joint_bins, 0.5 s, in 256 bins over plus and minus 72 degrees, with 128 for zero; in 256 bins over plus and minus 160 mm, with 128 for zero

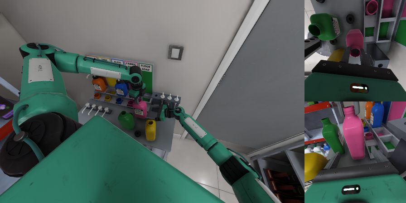R joints 44 -2 -74 64 -67 44 -82, 475 298 106, -28 91 -30, 96 29 0, 100. L joints 100 72 -119 121 82 -72 142, 458 370 200, 0 0 -100, 100 4 0, 31. Torso joints 712. Base. Camera 120 45 739, 54 35 -76, 55 -84 0

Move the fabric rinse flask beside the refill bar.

128 128 128 128 128 128 128 232 126 125 123 126 125 134 127 59 128 128 128 128
